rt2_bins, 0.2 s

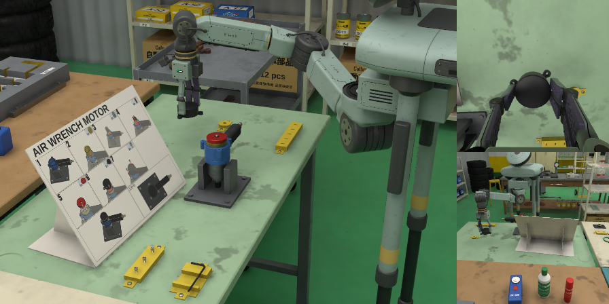R 801 -81 121, 1 -1 -100, 10 -99 1, 61. Base. Camera -219 1513 905, 43 -78 -45, -88 -48 -1

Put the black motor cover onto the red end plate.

0 97 158 149 129 128 156 152 128 128 128
